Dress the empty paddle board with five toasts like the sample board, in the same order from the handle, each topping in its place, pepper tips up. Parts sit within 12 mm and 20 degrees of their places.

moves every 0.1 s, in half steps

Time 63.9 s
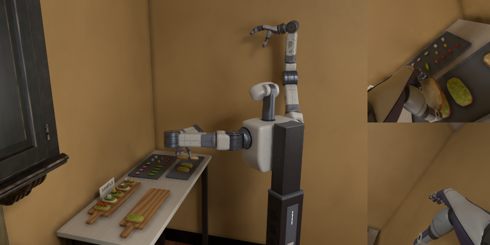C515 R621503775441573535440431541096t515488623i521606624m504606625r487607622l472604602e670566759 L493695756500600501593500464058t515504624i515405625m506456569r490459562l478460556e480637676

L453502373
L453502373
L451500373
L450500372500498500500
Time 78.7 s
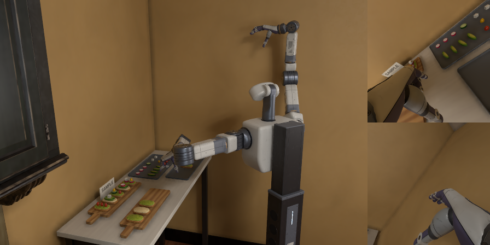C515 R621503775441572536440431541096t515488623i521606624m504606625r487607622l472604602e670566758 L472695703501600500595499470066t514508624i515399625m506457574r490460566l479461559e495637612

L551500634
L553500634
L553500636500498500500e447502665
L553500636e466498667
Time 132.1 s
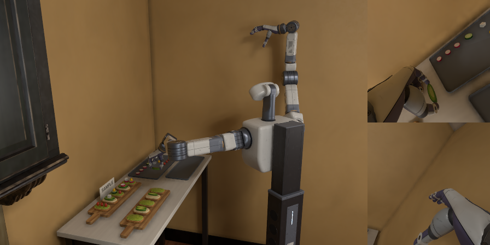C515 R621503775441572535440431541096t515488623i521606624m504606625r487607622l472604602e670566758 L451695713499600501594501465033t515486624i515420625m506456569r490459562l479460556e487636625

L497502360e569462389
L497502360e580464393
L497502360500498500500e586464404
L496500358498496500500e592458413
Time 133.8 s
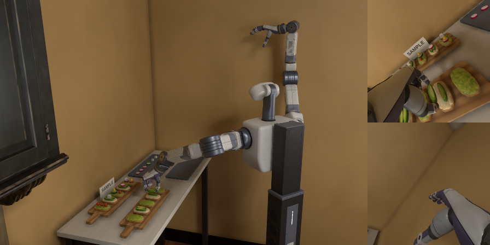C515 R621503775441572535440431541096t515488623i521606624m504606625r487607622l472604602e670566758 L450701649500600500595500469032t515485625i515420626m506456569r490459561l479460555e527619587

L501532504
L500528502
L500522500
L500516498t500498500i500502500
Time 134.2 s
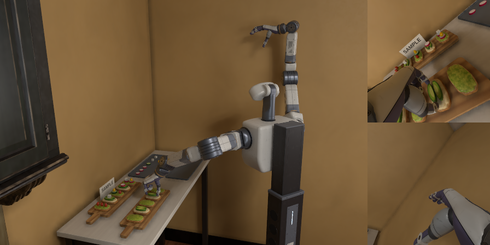C515 R621503775441573535440431541096t515488623i521606624m504606625r487607622l472604602e670566758 L450706650500600500595500469032t515485625i515420626m506456569r490459561l479460555e525621588

L500506500t500501500i500500501
Lt500502500i500498500
Lt500504500i500496500
Lt500508500i500493500m500500501r500500501l500500501
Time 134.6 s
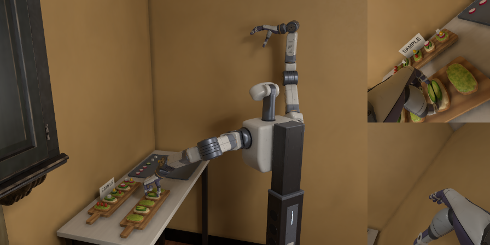C515 R621503775441572535440431541096t515488623i521606624m504606625r487607622l472604602e670566758 L450707650500600500595500469035t515487625i515418626m506456569r490459561l479460555e525622588

Li500495500m500500503r500500502l500501502
Lt500504500m500501504r500501503l500501503
Li500500499r500501503
L500496500
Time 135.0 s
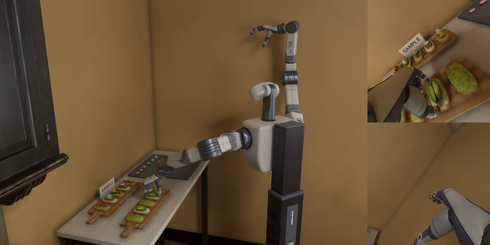C515 R621503775441572535440431541096t515488623i521606624m504606625r487607622l472604602e670566758 L450707650500600500595500469043t515493625i515413626m506457573r491460564l478461558e525622588

L500490500m500500501r500500502l501500501
L500478500
L500464500e512486498
L500454500t500502499i500498500e517482494
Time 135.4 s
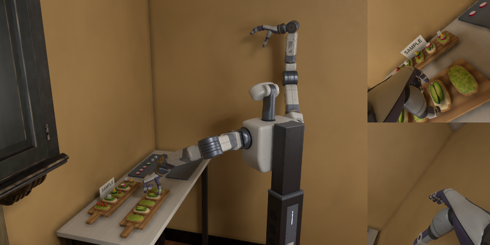C515 R621503775441573535440431541096t515488623i521606624m504606625r487607622l472604602e670566758 L450703650500600500595500469043t515493625i515413625m506457574r491460566l479461559e526620588

L500448500e516480497
L500458500t500502500
L500478500
hold
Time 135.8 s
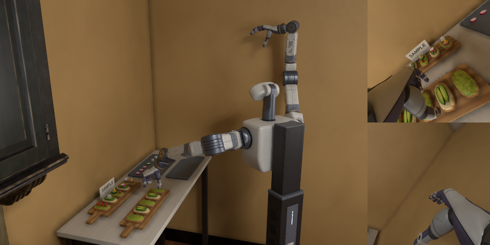C515 R621503775441572535440431541096t515488623i521606624m504606625r487607622l472604602e670566759 L450695650500600500595500469046t515496624i515411625m506457574r491460566l479461559e528617587

L500500500
hold
Li500499500
Lt500502500i500497501
Lt500507500i500492500
Lt500512499i500488499
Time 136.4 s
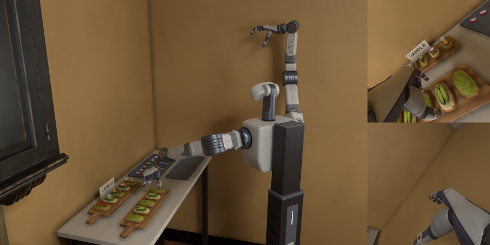C515 R621503775441572535440431541096t515488623i521606624m504606625r487607622l472604602e670566758 L450695650500600500595500469054t515500625i515405625m506457574r491460566l479461559e528616587

Lt500513498i500487498
Lt500510498
Lt500505499
hold
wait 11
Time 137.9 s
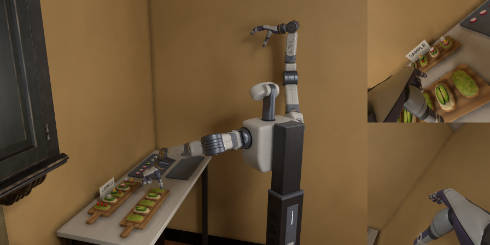C515 R621503775441572535440431541096t515488623i521606624m504606625r487607622l472604602e670566758 L450695650500600500595500469071t515512623i515394624m506457574r491460566l479461559e528617587

L496500529500502500500t500487502i500507502
L491500563500504498500t500483500i500512502
L487502601498508498500t500484496i500512501
L481502625498510500500t500489490i500512495
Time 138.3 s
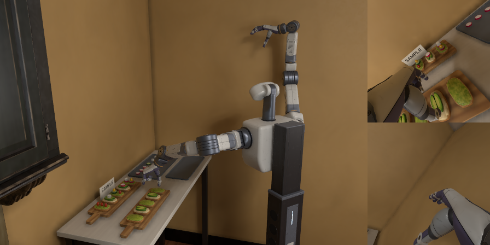C515 R621503775441572536440431541096t515488623i521606624m504606625r487607622l472604602e670566758 L449695660501600500594499466049t515496623i515406626m506457574r491460566l479461559e520618591

L480500637500510500500t501489484i500511489e406544559
L481500641500510500500t500495491i501512483
L480498639500510502500t500494492i501507489
L483500641500510502500i500503493
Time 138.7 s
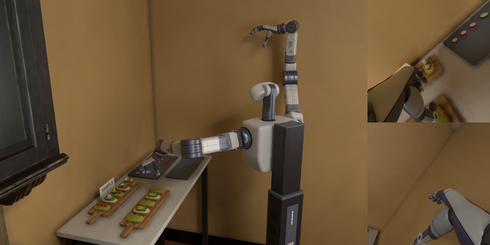C515 R621503775441573535440431541096t515488623i521606624m504606625r487607622l472604602e670566758 L446695684501600499592499460032t516486610i516421611m506457574r491460566l479461559e502627605

L481500643500510500500t499498499i499500501r499500499
L483502641500510500500t500497499i500502499m500500498r499500498l500500499
L481502641500510500500t500500499i500501499m500499500r499500500l500500501
L480500639500510502500t500500499m500500501r500500501l500500501
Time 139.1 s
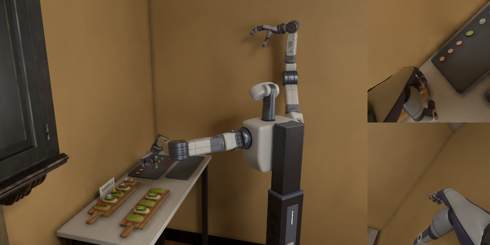C515 R621503775441573535440431541096t515488623i521606624m504606625r487607622l472604602e670566758 L441695716501600499588499453027t516482607i516423608m506457573r490460565l479461559e487636626

L481498641502512502500t500501500
L482500639502512502500
L482506639500510500500e476528630
L482510639500510500500
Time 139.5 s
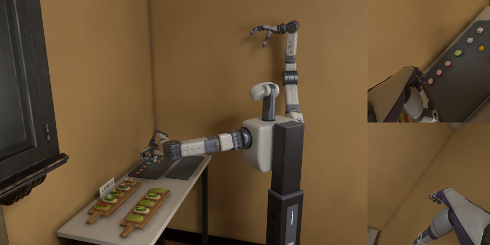C515 R621503775441573535440431541096t515488623i521606624m504606625r487607622l472604602e670566758 L438696745501600500584499447028t516483607i516423608m506457575r490460566l479461560e480644651

L482520637500510502500
L483536632500510502500
L482550628500510502500
L483556620502510502500
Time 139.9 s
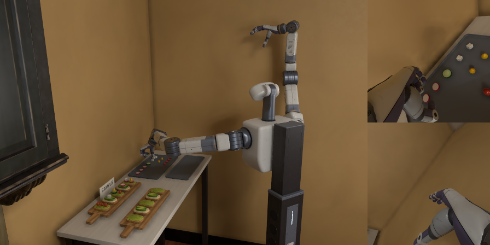C515 R621503775441572536440431541096t515488623i521606624m504606625r487607622l472604602e670566758 L434702772501600499580498441028t516483607i516423608m506457575r490460566l479461560e482649679

L485552601502508502500
L488542578500506502500
L491524545
L495508515
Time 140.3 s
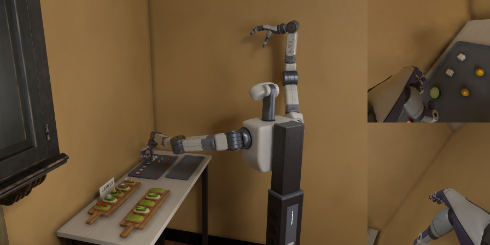C515 R621503775441573535440431541096t515488623i521606624m504606625r487607622l472604602e670566758 L433711788501600499577498437028t516483607i516423608m506457575r490460566l479461560e490653700

hold
L498500498502500502500
hold
hold
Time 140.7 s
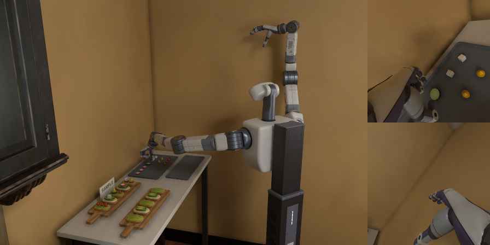C515 R621503775441572535440431541096t515488623i521606624m504606625r487607622l472604602e670566758 L432711788500600500578500437028t516483607i516423608m506457575r490460566l479461560e490654700

L498516498
L497532495
L497542495
L498538498500500502500
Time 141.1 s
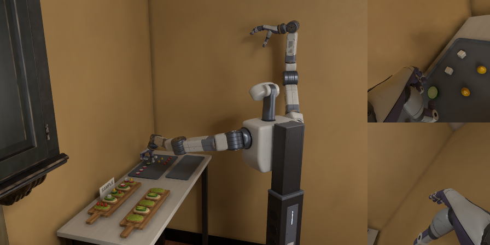C515 R621503775441572535440431541096t515488623i521606624m504606625r487607622l472604602e670566758 L432716788500600500578500437028t516483607i516423608m506457575r490460566l479461560e491656701

L498530500
L500524500t501495500i501506500
Lt502488500i502512500
Li501512500
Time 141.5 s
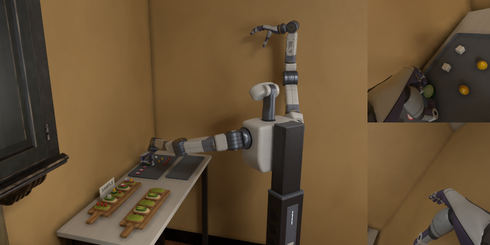C515 R621503775441572535440431541096t515488623i521606624m504606625r487607622l472604602e670566758 L431720788499600500578501437020t517478607i517429607m506457575r490460566l479461560e492658702

Lt501492500i500505500
Lt499504499i500501499m500500499r500500499l500500499
Lt499502498i501503498m500500497r500500497l500500497
hold
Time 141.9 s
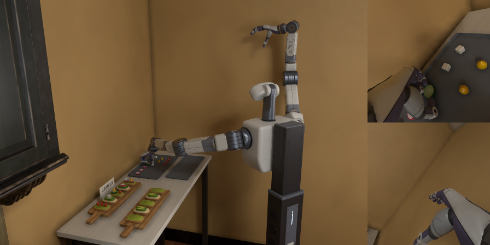C515 R621503775441572535440431541096t515488623i521606624m504606625r487607622l472604602e670566758 L432720788499600500578500437018t516478606i517432607m506457573r490460565l478461559e492658702

Lt500497499i500504499m500500497r500500497l501500497
L500502500i500503500m500500497r500500497
Lm500500497l501499498
L500500500i500504500m500500497r500500497l500499498
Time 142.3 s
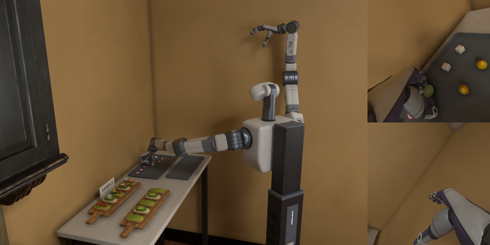C515 R621503775441572535440431541096t515488623i521606624m504606625r487607622l472604602e670566758 L432720788499600500578500437016t517476606i517433607m506457569r490460561l479460555e492658702

L500494500m500500497l500500498
L498486500m500500497r500499497l500500498
L498470500e491480496
L500454500i501504498m500499498l500499499
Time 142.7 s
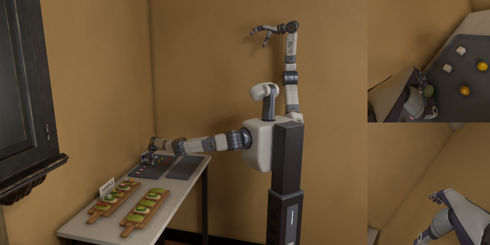C515 R621503775441573535440431541096t515488623i521606624m504606625r487607622l472604602e670566758 L431718788499600500578500437016t517476606i517433608m507457566r490459558l479460553e491656701

L501432496500494500500
L501414487500488500500r500499499
L503406456500482500500
L506416421500476498500
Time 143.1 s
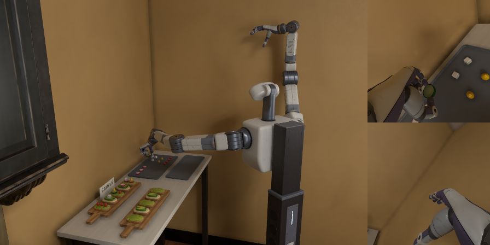C515 R621503775441572535440431541096t515488623i521606624m504606625r487607622l472604602e670566758 L432702785499600500582501443017t517476606i518433607m506456565r490458557l478459552e487650694

L507448386500474498500e459474382
L507478370500474498500e468480370
L508498363500472498500
L510502363500472498500
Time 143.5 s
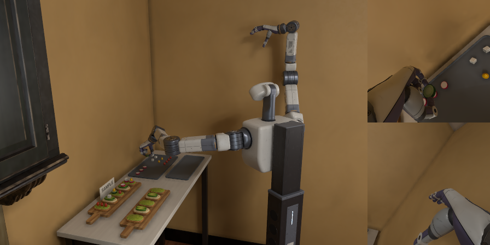C515 R621503775441572535440431541096t515488623i521606624m504606625r487607622l472604602e670566758 L433695760499600500591501459017t517476606i518433607m506456565r490458557l478459552e480645670

L510504363500472498500
L509502361500472500500
L509502361500472500500
L510502363500472498500
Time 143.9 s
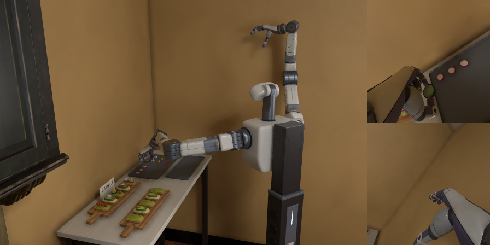C515 R621503775441572535440431541096t515488623i521606624m504606625r487607622l472604602e670566758 L435695733499600501597501477017t517476606i518433607m506456565r490458557l478459552e481642646

L508502363498472498500
L508502363498474498500
L508502363500474498500
L510500363500472498500
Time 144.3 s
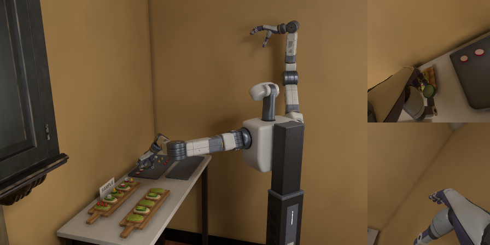C515 R621503775441573535440431541096t515488623i521606624m504606625r487607622l472604602e670566758 L437695706499600501600501496017t517476606i518433607m506456565r490458557l478459552e487636625

L510500365500472498500e550468416
L510500363500472498500e556470419
L508500365500472500500e563472419
L508502365498472500500
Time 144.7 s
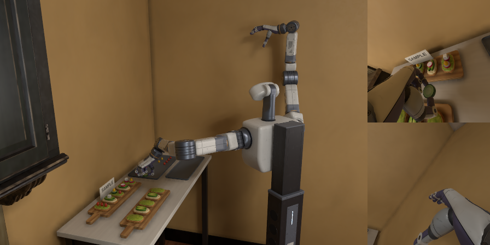C515 R621503775441572535440431541096t515488623i521606624m504606625r487607622l472604602e670566758 L438695678500600501599500516017t517476606i518433607m506456565r490458557l478459552e499629608

L508506365498474500500
L508510363500474498500
L509520369500474498500
L509530378500474500500
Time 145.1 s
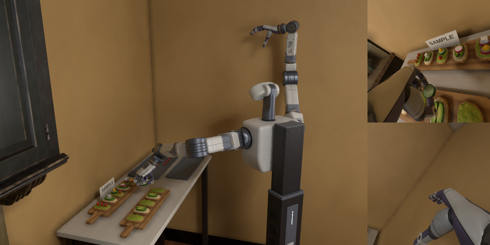C515 R621503775441572535440431541096t515488623i521606624m504606625r487607622l472604602e670566758 L440697651500600500594500534017t517476606i518433607m506456565r490458557l478459552e512623596

L507534398500476500500t501498500e539492473
L504532422500482500500e528502480
L501520457500490500500e516502488
L501508484
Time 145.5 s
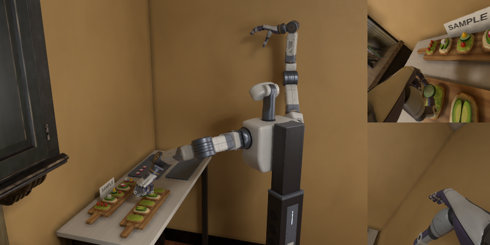C515 R621503775441572535440431541096t515488623i521606624m504606625r487607622l472604602e670566758 L441703636500600501589500545017t518476607i518433607m506456565r490458557l478459552e518622592

hold
hold
hold
L500514498
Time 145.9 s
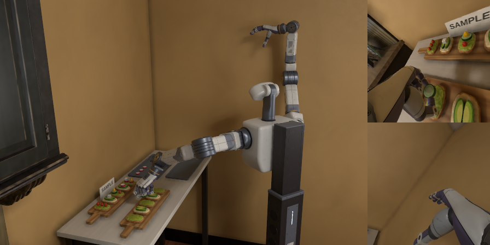C515 R621503775441572535440431541096t515488623i521606624m504606625r487607622l472604602e670566758 L441703635500600501589500546017t518476607i518433607m506456565r490458557l478459552e518622592

L499528496498500498500
L499534496
L500532498
L502524500
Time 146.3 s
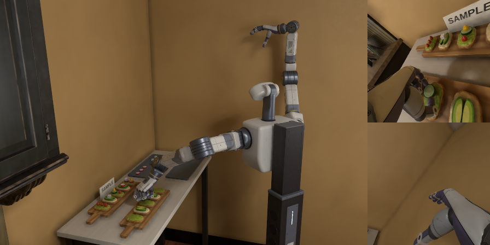C515 R621503775441573535440431541096t515488623i521606624m504606625r487607622l472604602e670566758 L441709634500600500589500546017t518476607i518433607m506456565r490458557l478459552e516623593

L502518500t499499499i500503499
L500510500t500499500i500501500
Lt500501500i500499500
Lt500504501i500497500
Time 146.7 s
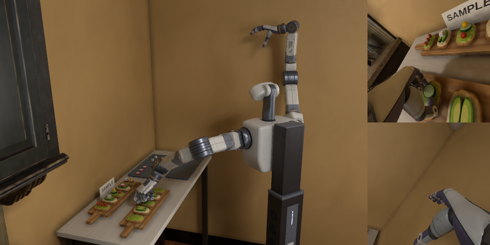C515 R621503775441572535440431541096t515488623i521606624m504606625r487607622l472604602e670566758 L441712634500600500589500546017t518476607i517432608m506456565r490458557l478459552e515623594

Lt500506500i500495499
Lt498506500i499493499m500501504r500501504l501502502
Lt498504499i499496500m500500506l501502503
Lt499500499m500500506l500501506
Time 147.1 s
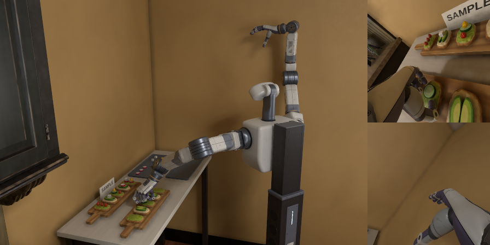C515 R621503775441572535440431541096t515488623i521606624m504606625r487607622l472604602e670566758 L441712634500600500589500546026t517483607i517426607m506456567r490459559l479460554e515623594

L500498500m500500505r500500502l500500504
L500492500t500498500m500500504r500500502
L500484500r500500502l500500502
L500470500r500500502
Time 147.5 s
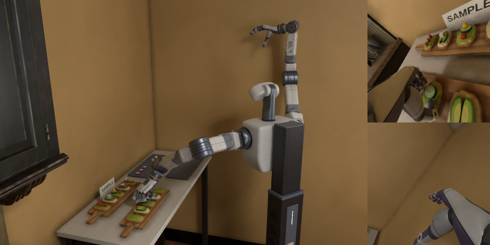C515 R621503775441572535440431541096t515488623i521606624m504606625r487607622l472604602e670566758 L441710634500600499589500546025t516481607i516425607m506456574r490459563l478461559e516623593

L500456502r500501503
L499430506500504500500t500498499i500503499m500500499r500500501l501500499
L497412517500510500500t501500500i500501500m500501500r500500502l501500500
L490410551500516500500t500498500i500502500m500500499r499500500l501500499e502494500
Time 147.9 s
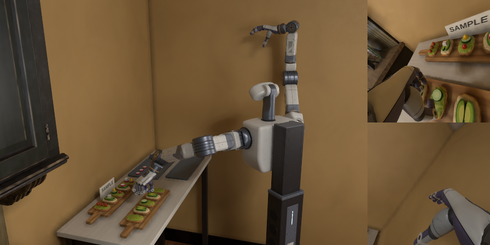C515 R621503775441572535440431541096t515488623i521606624m504606625r487607622l472604602e670566758 L441697635500600499590500543023t516480606i517427607m506456574r490460565l479461559e519619591

L482426590500520500500t501500500i500499500m500500501r500500501l500500501
L474458620500522500500i500499500
L469486633500522500500t500501500
L468500640500524500500
